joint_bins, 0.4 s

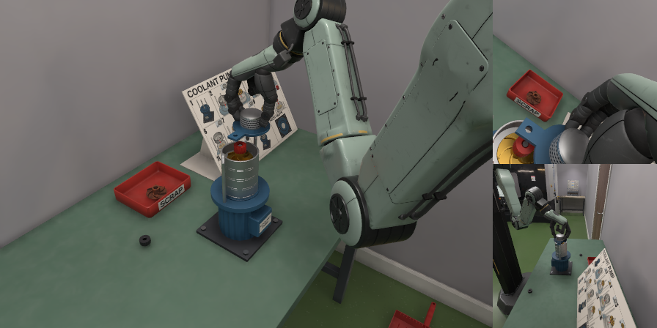R joints 39 15 119 24 -103 -31, 525 -233 304, 0 -1 -100, 100 7 0, 42, tips 20 25 148, 31 86 150, 8 87 150, -14 52 67. Torso joints 755. Camera 85 327 678, 51 -63 -58, -77 -63 1

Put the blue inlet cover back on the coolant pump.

113 114 148 120 126 141 60 128 128 128 128 128 128 128 128 128 128 128 128 128
